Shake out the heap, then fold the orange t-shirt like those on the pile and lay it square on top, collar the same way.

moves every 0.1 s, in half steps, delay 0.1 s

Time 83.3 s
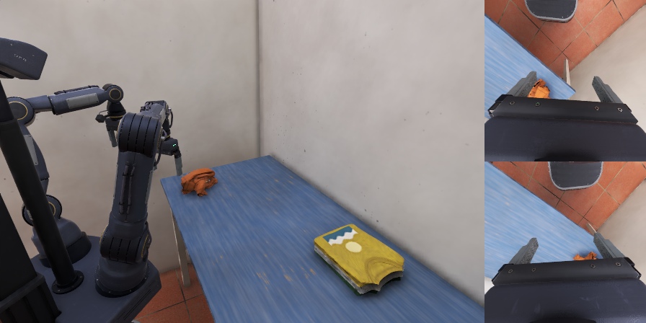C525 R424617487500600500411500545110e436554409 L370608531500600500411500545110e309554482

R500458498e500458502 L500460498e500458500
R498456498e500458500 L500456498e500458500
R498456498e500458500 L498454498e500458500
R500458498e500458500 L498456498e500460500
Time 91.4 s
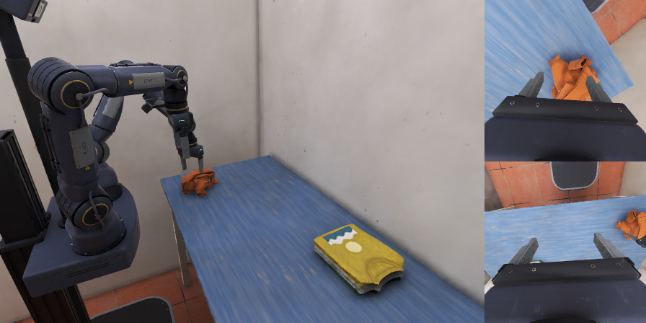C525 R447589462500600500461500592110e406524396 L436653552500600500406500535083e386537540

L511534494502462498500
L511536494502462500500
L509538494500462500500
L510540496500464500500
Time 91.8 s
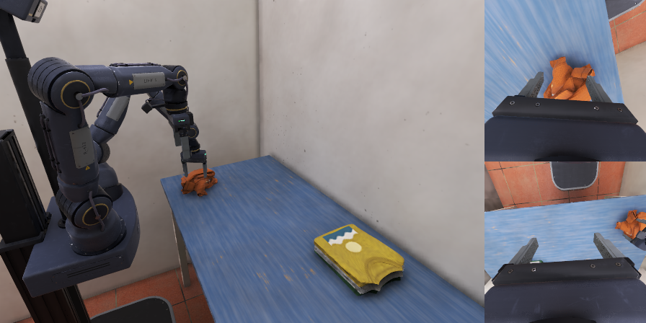C525 R447589462500600500461500592110e406524396 L439661551499600500400499507083e394541538

L510542498500470498500
L510548498500476498500
L508564499
L506574499
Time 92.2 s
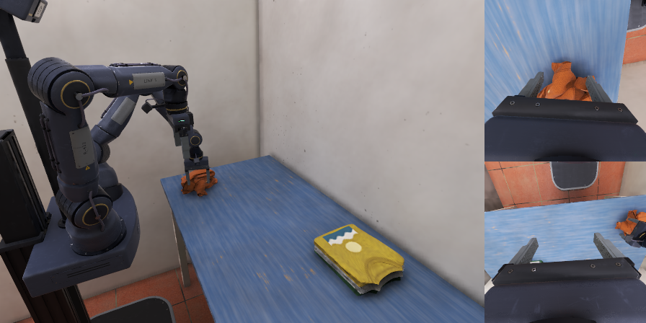C525 R447589462500600500461500592110e406524396 L442671551500600500401500486083e403548538

L504566499500500500500
L502548500
L502524500
hold
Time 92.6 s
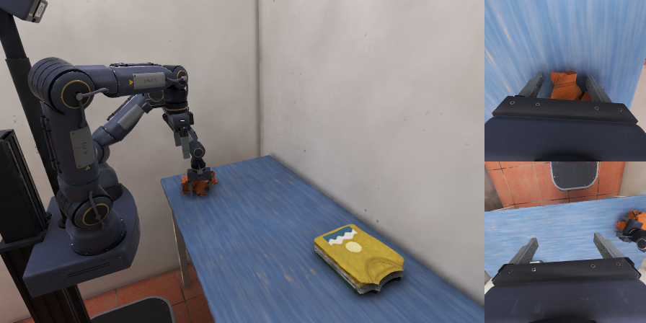C525 R447589462500600500461500592110e406524396 L443684551500600500401500485083e409556539

hold
L498498498
L498500500
L497506507
L496510511
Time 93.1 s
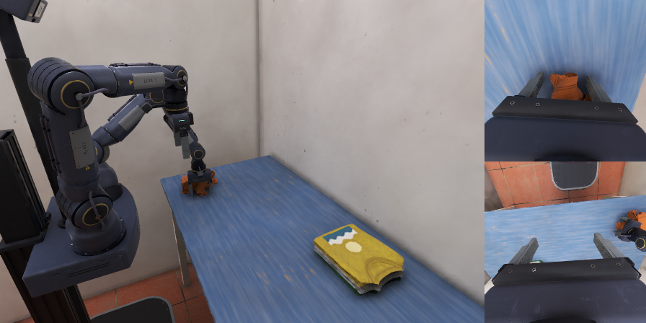C525 R447589462500600500461500592110e406524396 L443685551500600500401500486083e409557540

L495510509
L495510509
hold
hold
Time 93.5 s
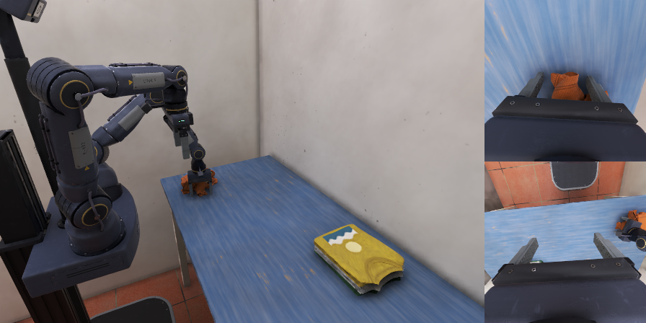C525 R447589462500600500461500592110e406524396 L443685552500600499401500486083e409557540

L493514507
L493518507
L493520507
hold
hold
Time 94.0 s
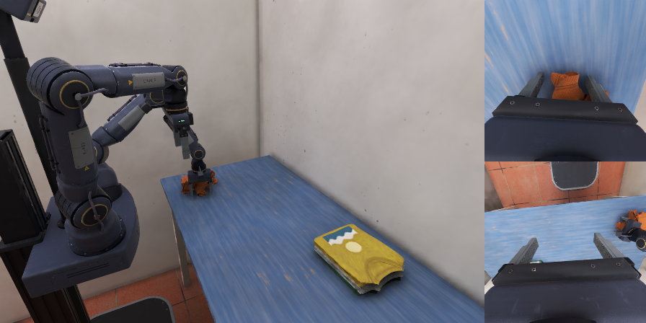C525 R447589462500600500461500592110e406524396 L443685552500600500401500486083e409557540

L493508507
L493498507
L493496507
hold
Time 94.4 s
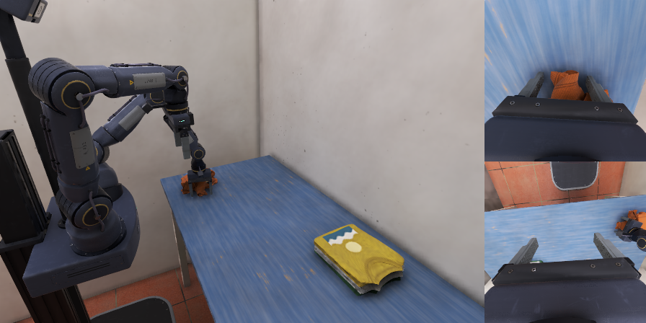C525 R448589462500600500461500592110e406524396 L443685553500600500401500486083e408557540

hold
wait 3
L500498498500500500460
L498498498500500500460
L498498500500500500460
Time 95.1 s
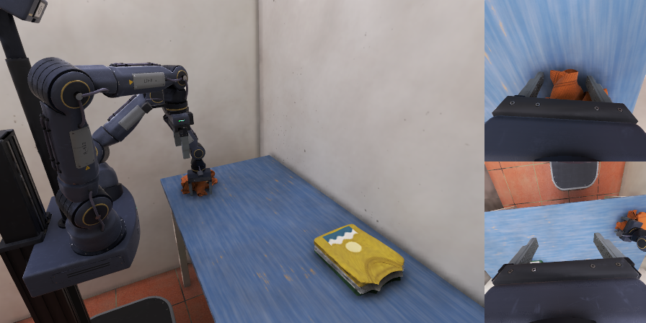C525 R447589462500600500461500592110e406524396 L442684553500600500401500486083e408556540

hold
hold
L500500498500500500460
L500500498502500500490
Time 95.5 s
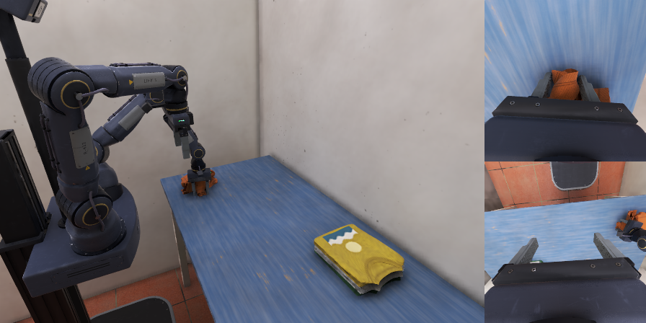C525 R447589462500600500461500592110e406524396 L443684553500600500401500485043e408556540

L498498498502500500490
L498498498500500500490
L498498500500500498490
L500500500500500498490
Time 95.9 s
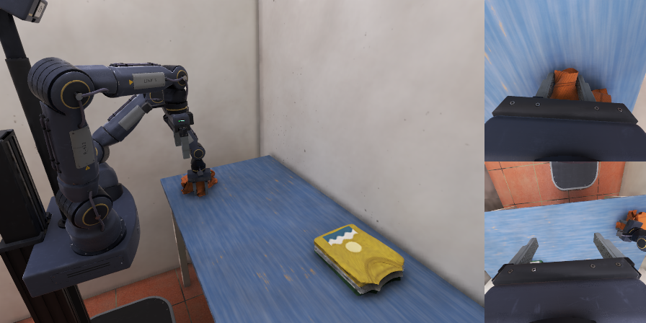C525 R447589462500600500461500592110e406524396 L443684553500600500401500485043e409556540

L498500498500500500490
L498500498500500500490
L498498498500500500490
L498498500500500500490
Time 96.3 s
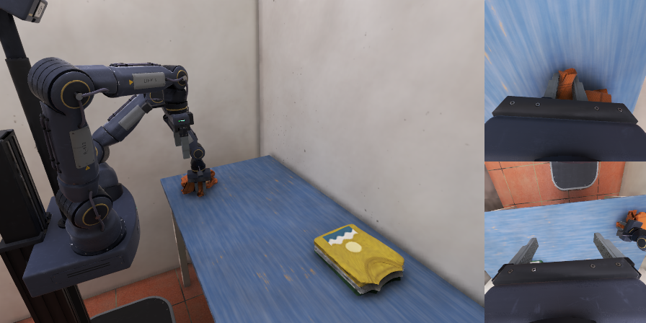C525 R447589462500600500461500592110e406524396 L442684553500600500401500485023e408556540

L498498500500500500490
L498498500500500500490
L500500498
L500500498
L500498498500500500493
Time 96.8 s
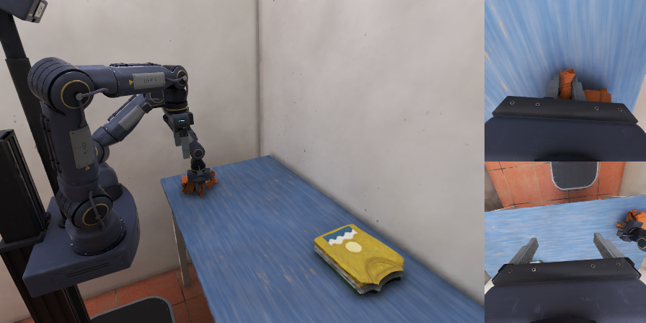C525 R447589462500600500461500592110e406524396 L443684553500600500401500485014e409556540

L498498500500500500493
L498500500
hold
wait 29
R499500496501496496500 L498478500500502500500
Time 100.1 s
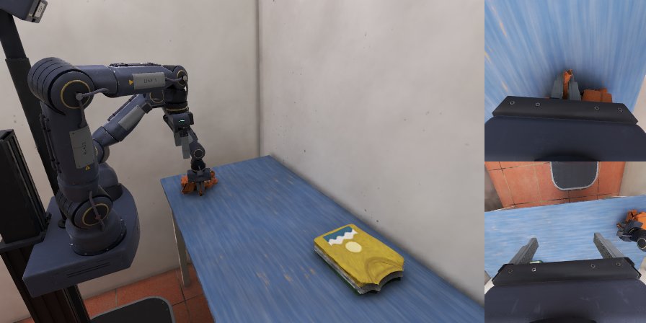C525 R447589462500600500461500592110e406524396 L443684553500600500401500485007e408556540

R501500494505492493500 L498452502500506500500
R502498489508486489500 L501422504500510500500e458452501
R504498485508484485500 L501404506500510500500
R504500485510482484500 L501396508500512500500
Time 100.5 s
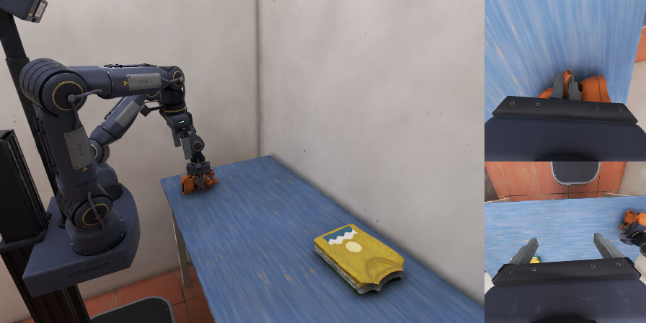C525 R448589460507600505453499588110e402524391 L443670554500600500400500491007e400547540

R504500487510482484500 L501396504500512500500
R504500487510482484500 L502398502500512500500
R504500489510482484500 L503400504502514500500
R504500489512482484500 L505400503506518499500
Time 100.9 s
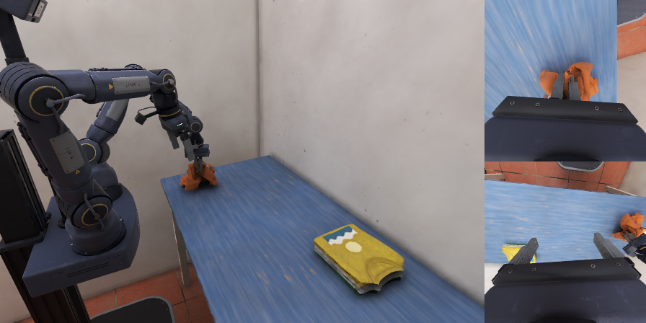C525 R450590458517597514441499581110e396525385 L443648555501600500400501501007e388536537

R503500491514482484500 L505402503510524498500
R499502492516482483500 L506406501514528496500
R499502492518480483500 L508404499517532495500
R499502492518482485500 L508406497517532495500
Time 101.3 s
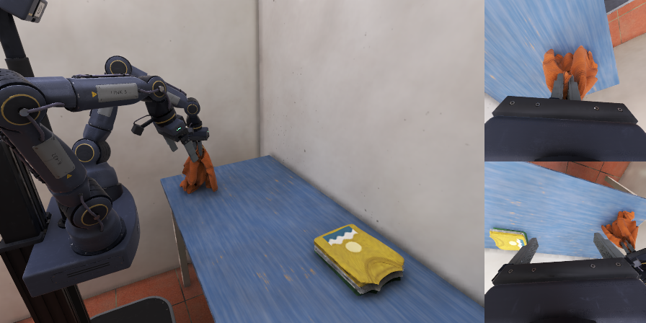C525 R450590456526592528430498572110e388528378 L445627555504599509402502521007e377529533

R499502494518482485500 L510404496517532493500
R497502494518482483500 L510406496517532493500
R497500496518482483500 L511408494519532495500
R499500496518482485500 L511406494519532495500
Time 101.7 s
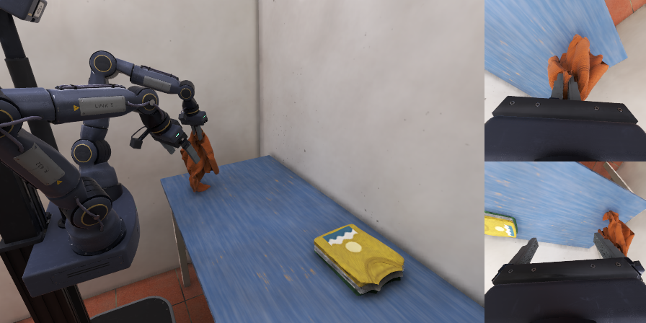C525 R450591455532584543421499561110e381531371 L447607554513597521410502544007e367525531

R501498496518482485500 L511406494519532493500
R499496494520482487500 L513402492518532489500
R499496494520482489500 L513402492518528485500
R499496496520482489500 L515400492517526481500
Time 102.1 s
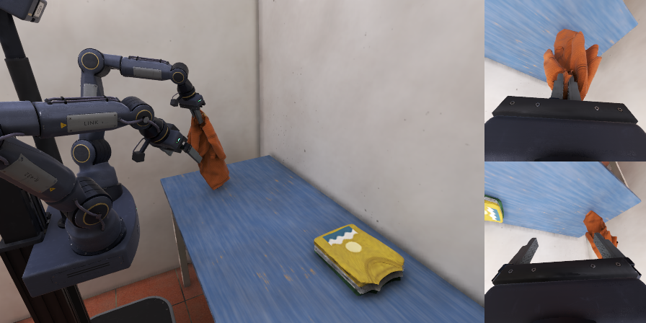C525 R451591454533574559413499549110e377536365 L450586553526592529423502564007e358523530

R500494498521482491500 L517400489517526479500
R500494498521482493500 L516398487517528479500
R499494496519484493500 L516400487517526479500
R499494496521484491500 L516398485517526479500
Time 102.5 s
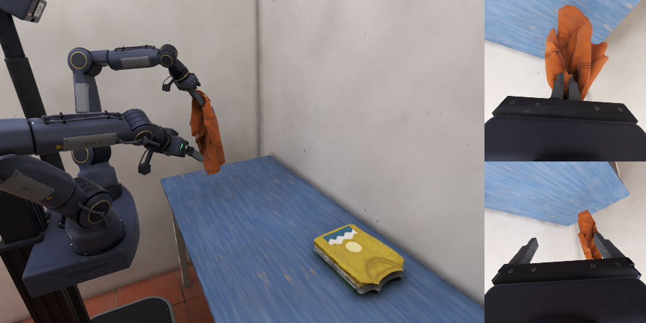C525 R451590454528562574407498537110e379542357 L454565550546583533437503578007e349523531

R499494496521482491500 L516396483517526479500
R499494494521482491500 L518394483517526477500
R499494494519484493500 L518398483517526477500
R497494496515486494500 L512418486513520482500
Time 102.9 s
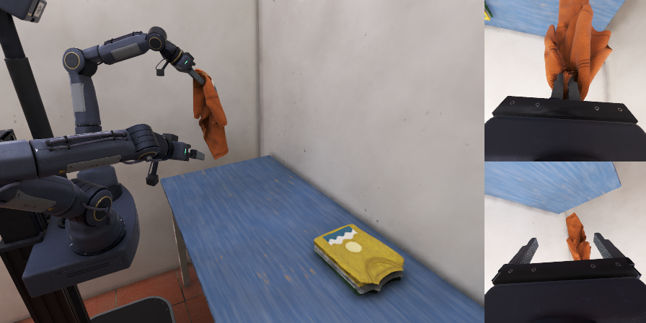C525 R451589453521548585403499525110e384551348 L458543547564570532454502589007e345523531

R498496498511490494500 L508438489510516486500
R498498500508494497500 L505468495
R498498500502498500500 L500490500502502498500
hold
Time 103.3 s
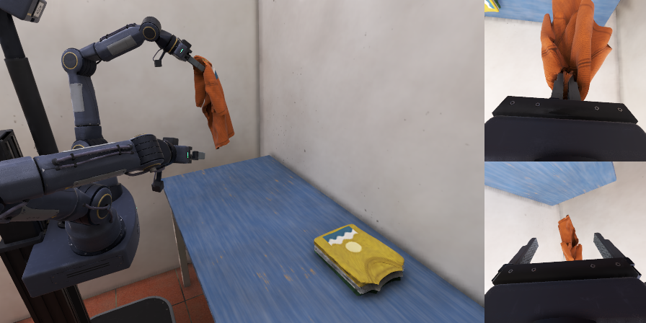C525 R451588453518542589402500520110e387556345 L460535545570565530460500592007e345523531

hold
hold
hold
hold
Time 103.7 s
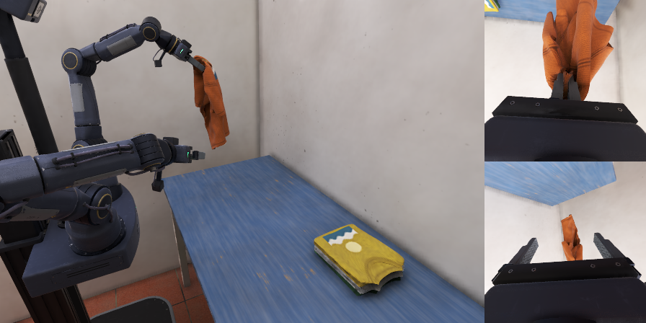C525 R451588453518542589402500520110e386555345 L460535545570564530460500592007e345523531

R496498501 L496500501
hold
hold
hold
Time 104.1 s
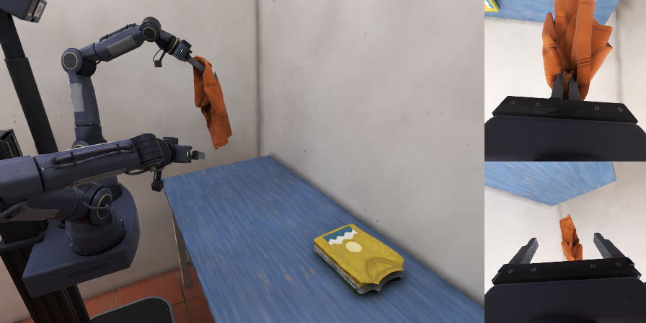C525 R451588453518542589402500520110e386555345 L459535545570564530460500592007e345523531

hold
hold
hold
hold
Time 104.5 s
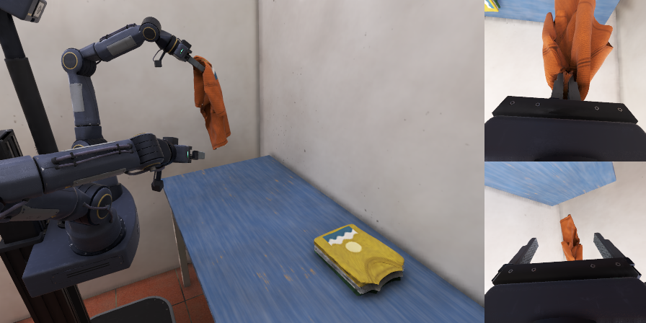C525 R451588453518542589402500520110e386555345 L459535545570564530460500592007e345523531

hold
hold
hold
hold
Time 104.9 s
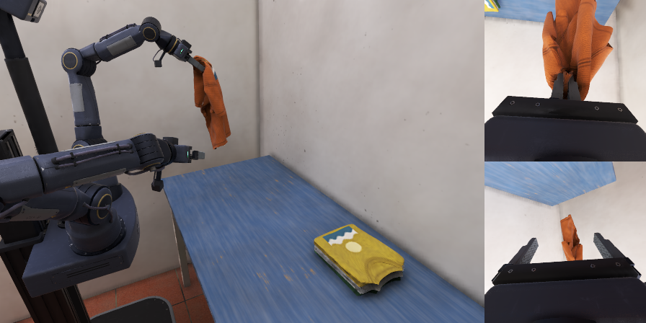C525 R451588453518542589402500520110e386555345 L459535545570564530460500592007e345523531

L498578502
L498658502
L496594503
L496444499
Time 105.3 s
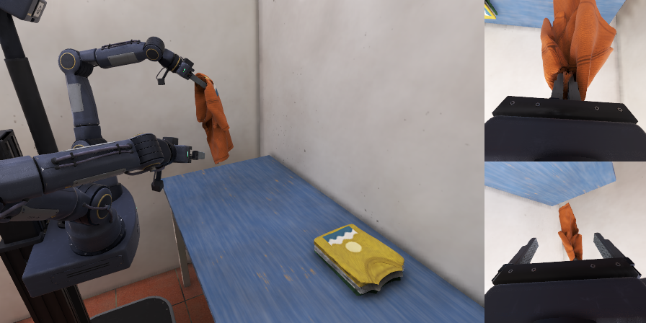C525 R451588453518542589402500520110e386555345 L460555546570564530460500592007e341524532

L496340499
L495410497
L498560500
L499658504
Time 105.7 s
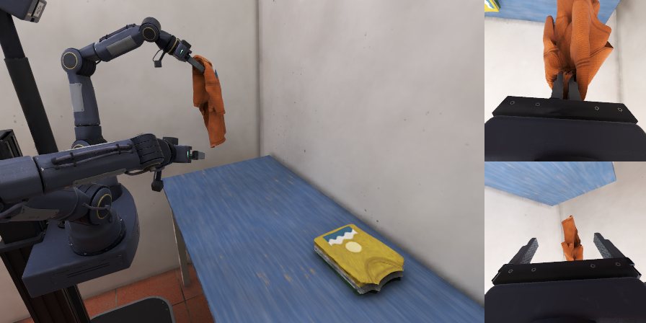C525 R451588452518542589402500520110e386555345 L460542545570565530460500592007e343524532

L496590503
L496440499
L497338496
L495412497
